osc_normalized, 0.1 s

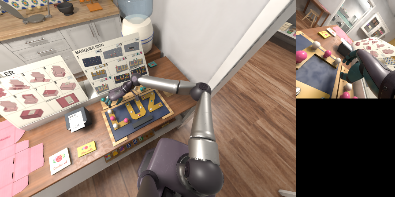R 206 537 78, -24 29 -93, -77 53 37, 33, tips 15 23 124, 24 71 126, 6 71 126, -10 40 64, -22 39 59. Base. Camera 3 185 717, 46 22 -86, 44 -90 0

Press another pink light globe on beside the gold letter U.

[0.114, 0.057, 0.004, 0.009, -0.064, -0.025, 0.32, 0.000, 0.000, 0.000, 0.000, 0.000, 0.000, 0.000, 0.000, 0.000, 0.000, 0.000, 0.007, 0.000, 0.000, 0.000, 0.000, 0.000, 0.000]
